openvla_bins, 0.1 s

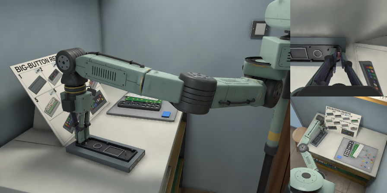R -211 126 755, 1 94 34, -89 -14 42, 12. Camera 419, 0 -94 -34

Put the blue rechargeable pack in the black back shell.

131 119 127 128 134 130 111
